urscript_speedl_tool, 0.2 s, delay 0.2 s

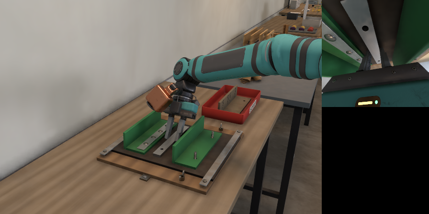R 42 525 981, -24 86 -46, 88 0 -47, 25. Camera 1402, 0 39 92, 100 -1 0

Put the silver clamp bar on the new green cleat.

speedl(in_tool([-0.087, 0.016, -0.145, 0.00, 0.00, 0.00]), a=5)
rq_move(254)
